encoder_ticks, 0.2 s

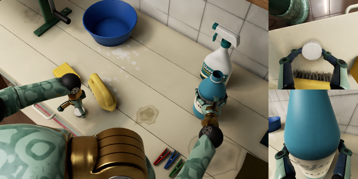R joints -15 17 41 94 81 -25 31, 331 -475 1000, 94 -28 -19, -29 -96 0, 77, tips 0 -45 97, 0 43 97. L joints 58 3 -93 58 -117 69 92, 385 -35 873, 0 0 -100, 86 51 0, 30, tips 0 18 95, 0 -23 96. Torso joints 534. Camera -157 -186 1812, 55 -5 -84, -10 -99 -1
1880,2238,2519,3117,2965,1766,2397,77,0,-45,97,0,43,97,2705,2084,985,2710,712,2833,3092,30,0,18,95,0,-23,96,534

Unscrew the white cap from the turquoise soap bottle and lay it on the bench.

1955,2262,2545,3029,2852,1818,2485,63,0,5,91,0,-21,63,2703,2080,985,2701,712,2829,3089,15,0,-16,70,0,24,52,534
